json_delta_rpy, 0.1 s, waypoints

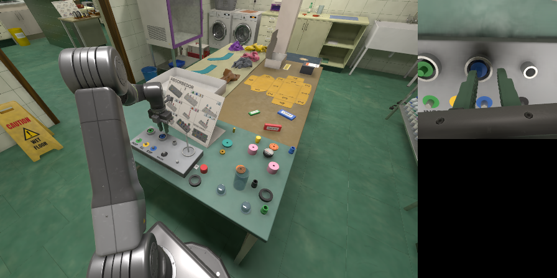R 475 -438 104, 0 1 -100, -98 -22 0, 26. Base. Head -52 45. Camera -118 -66 696, 43 -56 -71, -79 -62 0

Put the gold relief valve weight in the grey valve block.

{"arm": {"position": {"x": -70.4, "y": -51.0, "z": 41.1}, "rotation": {"roll": 3.3, "pitch": 0.8, "yaw": -14.8}}, "base": {"forward": 0.0, "left": -0.1, "turn_left": 0.0}}
